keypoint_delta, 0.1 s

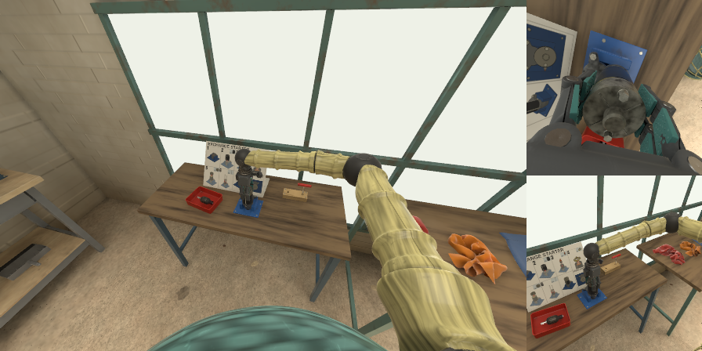R -89 695 676, 0 100 0, -23 0 -97, 60. Camera 827, 0 64 76, 100 0 0

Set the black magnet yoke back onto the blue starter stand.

R500501500498501491503501510
